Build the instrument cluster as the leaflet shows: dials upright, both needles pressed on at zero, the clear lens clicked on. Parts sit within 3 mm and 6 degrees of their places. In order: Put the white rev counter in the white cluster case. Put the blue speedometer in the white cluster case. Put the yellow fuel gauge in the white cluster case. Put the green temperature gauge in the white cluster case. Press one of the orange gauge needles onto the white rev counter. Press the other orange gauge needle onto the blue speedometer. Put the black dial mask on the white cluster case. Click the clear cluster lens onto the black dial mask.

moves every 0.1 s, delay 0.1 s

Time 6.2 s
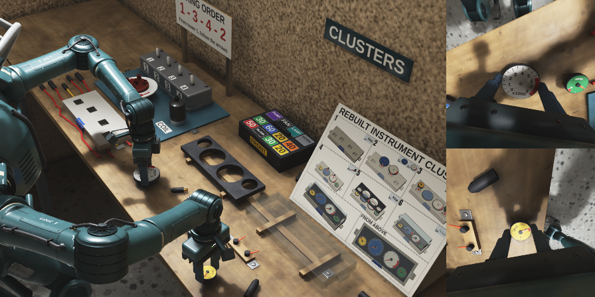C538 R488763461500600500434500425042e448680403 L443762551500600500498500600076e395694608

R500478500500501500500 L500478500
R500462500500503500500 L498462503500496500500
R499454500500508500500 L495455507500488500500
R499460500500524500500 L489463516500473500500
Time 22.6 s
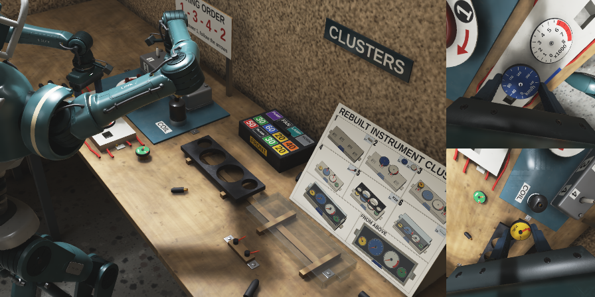C538 R462724606500600500517500598042e474667531 L386754634500600501450501413077e312693642

L500506500
L500506500
L500506500
L500505500
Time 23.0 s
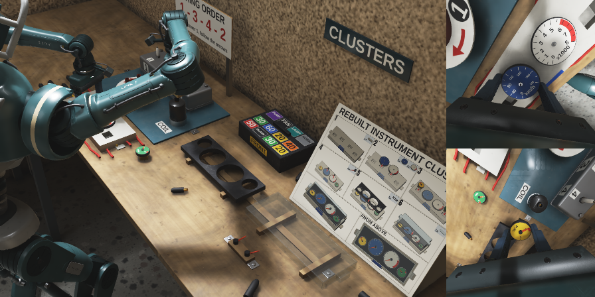C538 R462724606500600500517500598042e474667531 L387756634500600501450501413077e312694641

L500505500
L500505500
L500504500
L500503500
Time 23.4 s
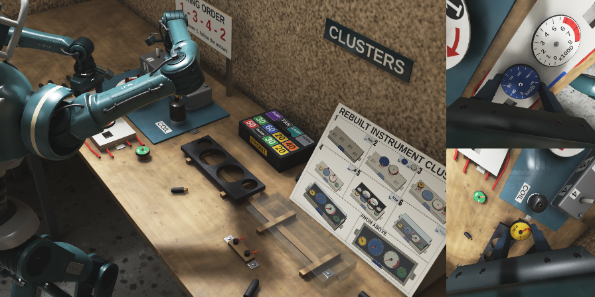C538 R462724606500600500517500598042e474667531 L386759634500600501450501413077e312695641

hold
hold
L500501500500500500514
hold
hold
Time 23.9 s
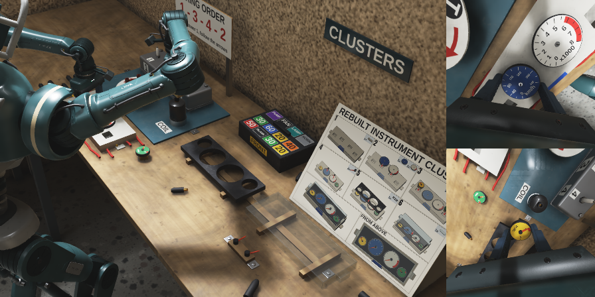C538 R462724606500600500517500598042e474667531 L387759634500600501450501413080e312696641

hold
R499500501 L500498499
R492501504 L500489499
R482503508 L499477501
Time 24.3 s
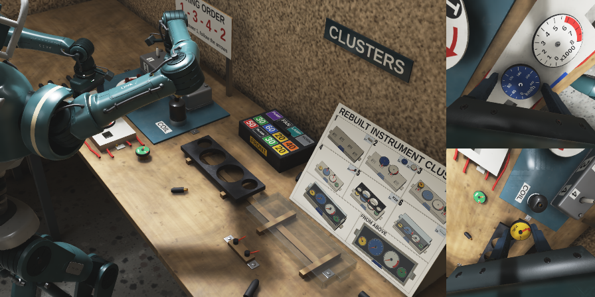C538 R462724606500600500517500598042e474667532 L387759634500600501450501413091e312696641

R469506514 L492464505
R459507519 L481459509500500500494e479476502
R451509522 L464469518
R447510524 L449485525499500500495
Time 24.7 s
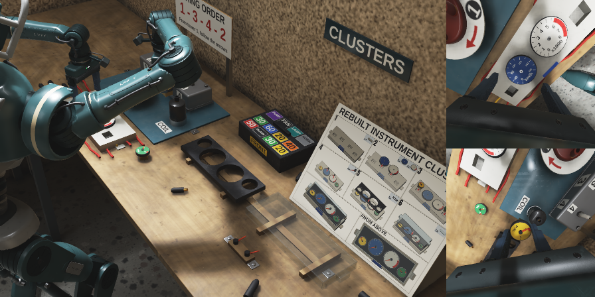C538 R450727612500600500517500598042e471665539 L383746636500600501450501413086e308688642

R445510525 L442496528
R445510525e475494539 L441499528500500500496
R446510524e471495539 L441500527
R446510525 L441500528500500500496
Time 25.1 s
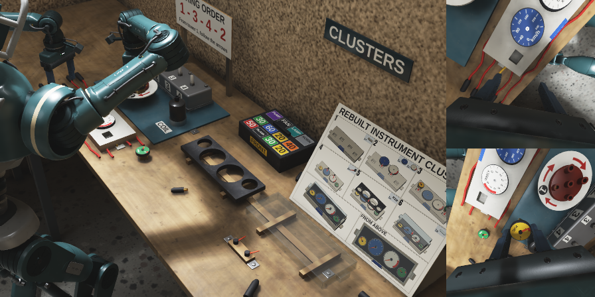C538 R427731622500600500517500598042e462663556 L359742647500600501450501413077e284687641

R446510525 L441500529
R446510525 L442500528499500501496
R446510524 L446500526e463500481
R446510524 L451500524
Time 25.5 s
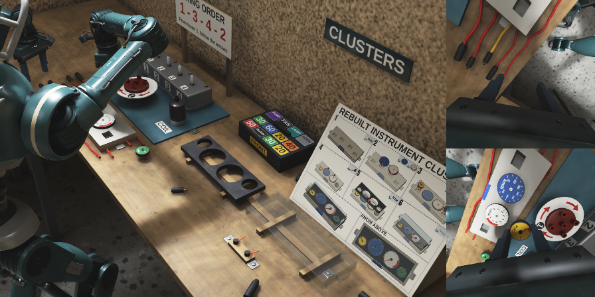C538 R404736632500600500517500598042e447664573 L334742659500600500450500413069e263689634

R446510524 L463500518
R449513524 L476500512
R458521519 L488500506
R471528514
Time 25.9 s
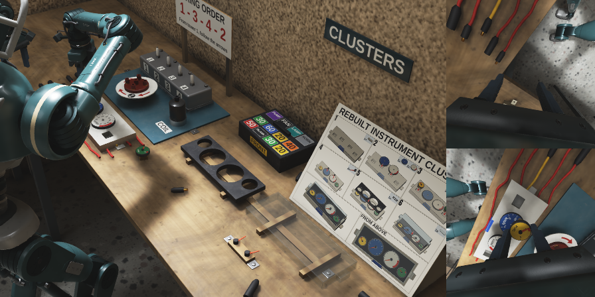C538 R381740642500600500517500598042e428669586 L317742666500600500450500413069e253690628

R486526508
R496519503
R500511500
R500505500
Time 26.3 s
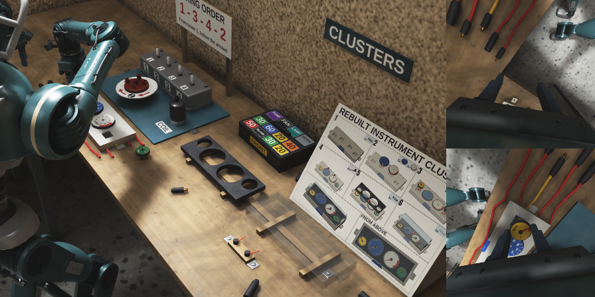C538 R372751646500600500517500598042e419676590 L316742667500600500450500413069e253690627

hold
R501500500
hold
hold
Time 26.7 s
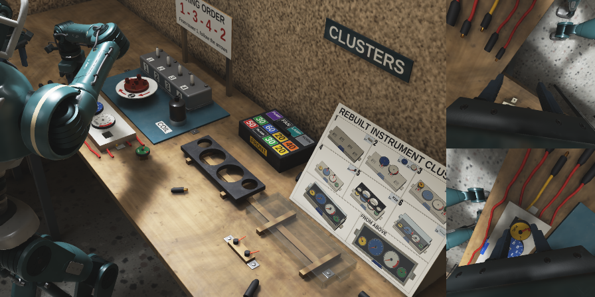C538 R372752646500600501517500598042e420677590 L316742667500600500450500413069e253690627

hold
R500501499
R500502497499501500500
R499503495
R499503494
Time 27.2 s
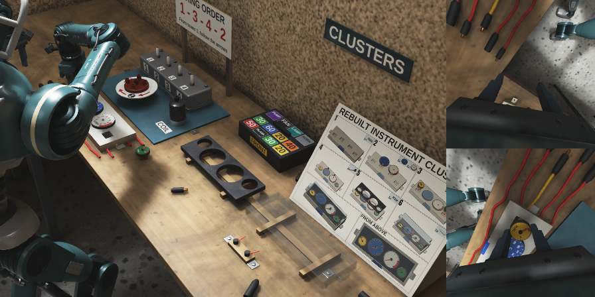C538 R372753645500600500518500598042e420677590 L316742667500600500450500413069e253690628

R500503496
R500504499
R500506500499500500500
R500506500
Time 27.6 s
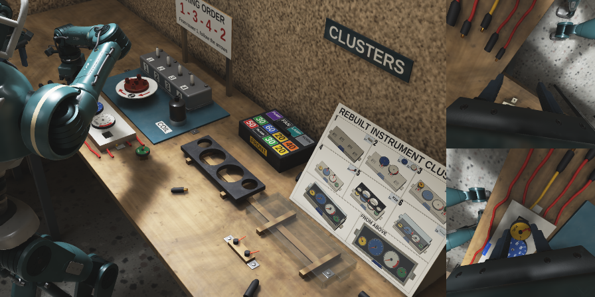C538 R372754644500600500518500598042e421677590 L316742667500600500450500413069e253690627

R500506500
R500506500
R500506500
R500506500
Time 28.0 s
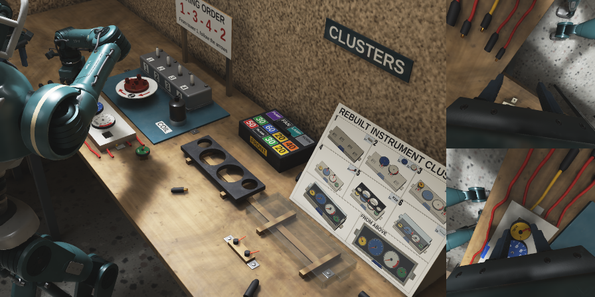C538 R372757644500600499518501598042e420679591 L316742667500600500450500413069e253690627

R500506500
R500505500
R501505500
R501506500
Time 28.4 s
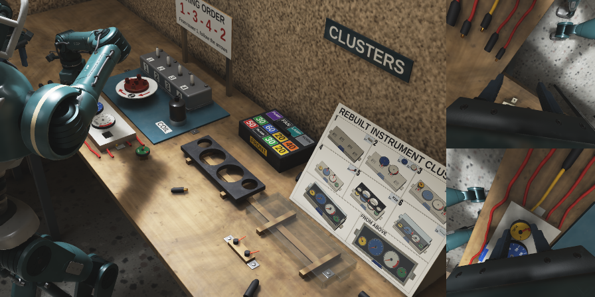C538 R372759644500600499518501598042e420680591 L316742667500600500450500413069e253690628

R500505500
hold
hold
R500500500
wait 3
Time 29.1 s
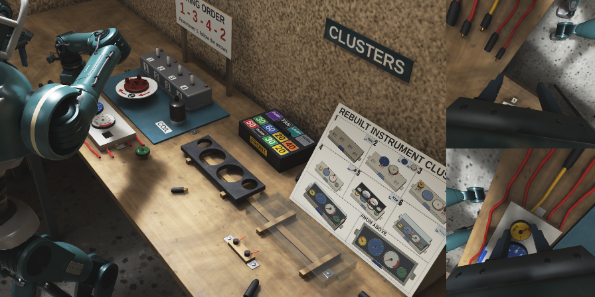C538 R372761644500600499518501598042e420681591 L316742667500600500450500413069e253690628

R500500500500500500514
hold
hold
hold
hold
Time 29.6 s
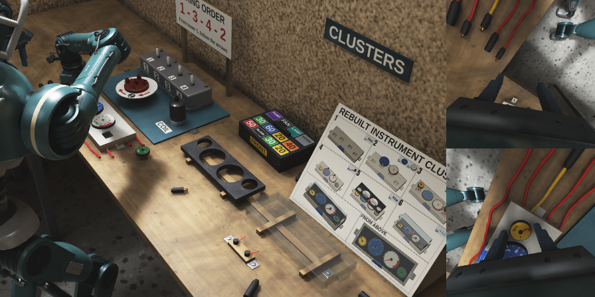C538 R372761644500600499518501598056e420681591 L316742667500600500450500413069e253690628

R500493500
R500483500
R500470500501500500500
R500461500
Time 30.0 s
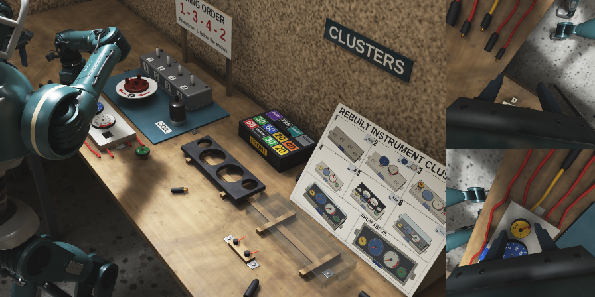C538 R372757644500600499518501598056e420679591 L316742667500600500450500413069e253690628

R500463499501500500500
R500473499
R500485500
hold
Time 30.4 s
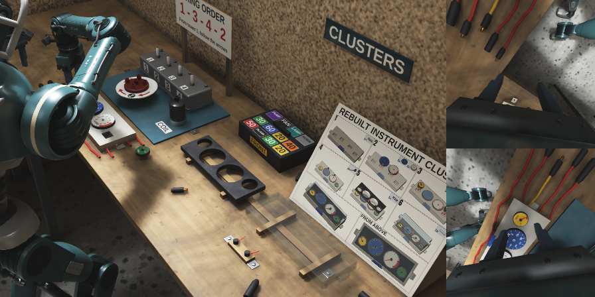C538 R372743644500600501518499598056e421671588 L316742667500600500450500413069e253690627

hold
hold
B499499497
B497495485
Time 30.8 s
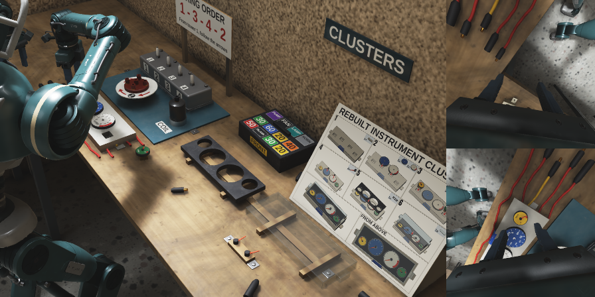C538 R372742644500600500518500598056e421671588 L316742667500600500450500413069e253690628

B494489468
B490483451
B487480441
B487479438
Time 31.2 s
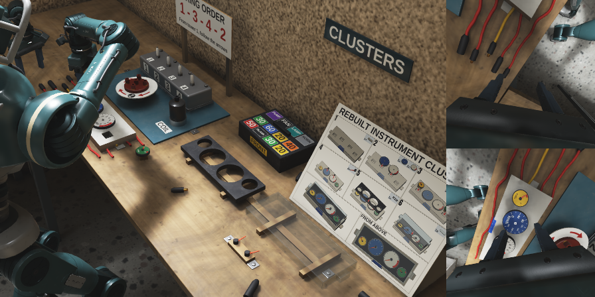C538 R388742635500600500529500596056e429671578 L335742664500600500441500419069e264690631

B488481443
B490485454
B494491471
hold
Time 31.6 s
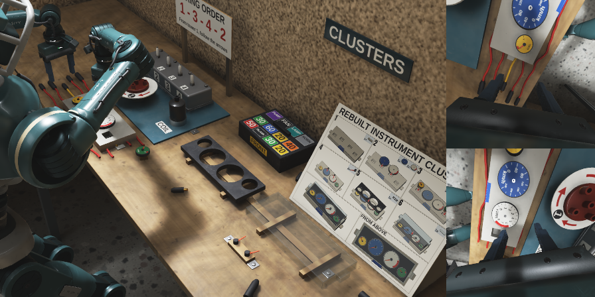C538 R409742619500600501543500590056e440671555 L361742656499600500429499429069e287690635

hold
hold
hold
hold
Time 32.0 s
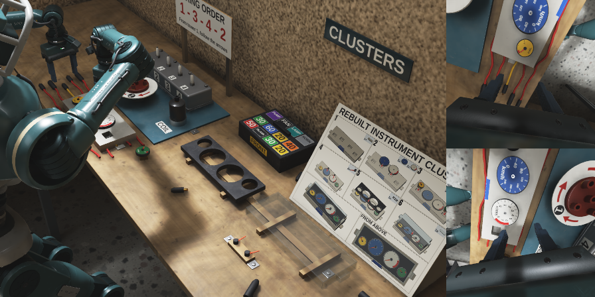C538 R409742619500600500544500590056e441671552 L361742656500600500429500430069e289690635

hold
hold
R506500491500497500500 L507500492500501500500
R513500481500494500497 L515500483500503500500
R523500469500490500500 L526500472500505500500
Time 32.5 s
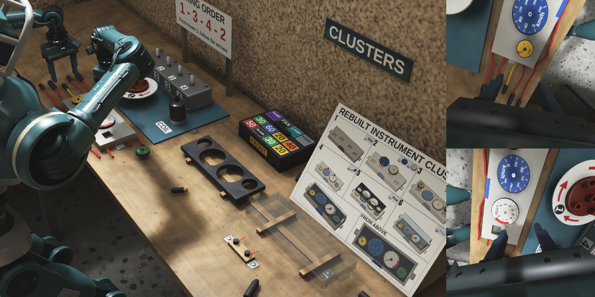C538 R410742618500600500542500591056e443670551 L362742655500600500428500430069e290690636

R530500459500487500497 L534500463500507500500
R535501452500485500500 L540500457500508500500
R537500448499484500500 L542500454500508500500e542494507
R537500447499483500500e535496449 L542500453500508500500e546494505
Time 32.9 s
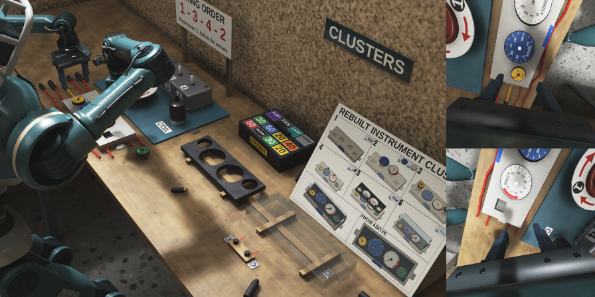C538 R422742601500600501526499597052e458667537 L376742641500600500422500437069e301689639

R538500447499483499496 L543500453500508500500e549496503
R538500447500483499500 L543500453499508500500
R538502447499483500500 L543501454499509500500
R538501447499483500500 L544500453500509500500
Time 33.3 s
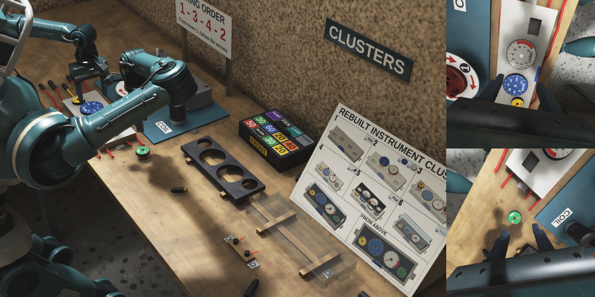C538 R438742579500600501501499600048e472666514 L395742620499600500415499447069e323687640

R538501447499483499497 L543500453500508499500
R538500447499483499500 L543500453500508499500
R538500447499484500500e501515435 L543500454500508500500
R538501447499484500500 L544500454500508500500
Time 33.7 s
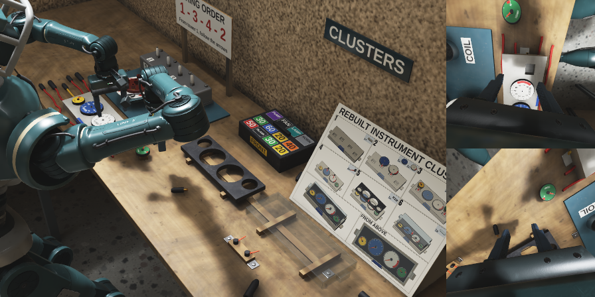C538 R454742556500600501476499597045e478671486 L414742600499600500409499458069e347687634

R538501447500483499497 L542502455500508499500
R538501446499483499500 L536512461500507499500
R538500446499483500500 L527522470499506499500
R538500447499483500500 L515525484
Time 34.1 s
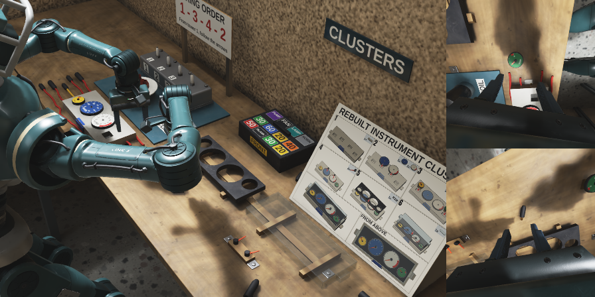C538 R470742534500600501452499588042e475682458 L431744581499600500405499469069e368688621

R538500447499483499496 L505521495500501499500
R538500447499484499500 L501512500
R538501447499484500500 L500505500
R538501446499483500500e478525478 L500502500
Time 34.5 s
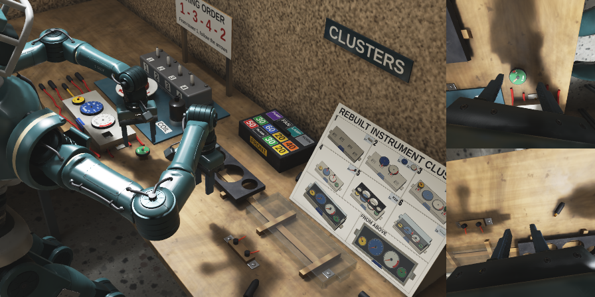C538 R486742512500600501432499573038e464695439 L435753577500600500404500472069e372693617

R537503448500483499500
R532513457500486499500
R525524466499490500497
R515525481499495500500
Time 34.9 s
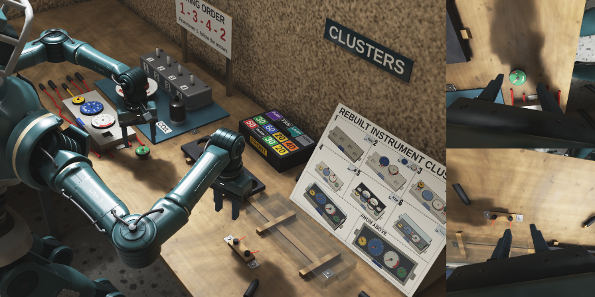C538 R501745491500600501417499555038e456704431 L435753577500600500404500472069e372693617

R506521493499498499500
R501512499
R501505500
hold
